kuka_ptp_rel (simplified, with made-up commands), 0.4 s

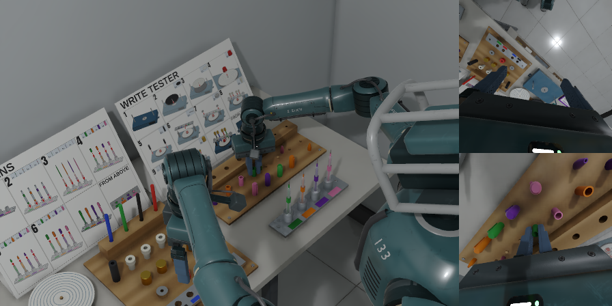R joints 70 64 -82 76 -96 78 -108, 489 -454 882, 0 0 -100, 87 50 0, 12. L joints 126 27 -103 87 -58 97 -122, 453 110 1203, 0 0 -100, 0 100 0, 110. Torso joints 426. Base. Camera 144 819 2134, 23 -71 -67, -96 -27 -4

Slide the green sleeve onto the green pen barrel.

R: PTP_REL {A1 4.72, A2 3.98, A3 2.27, A4 9.10, A5 0.79, A6 7.33, A7 -2.45}
R: GRIP(0.0)
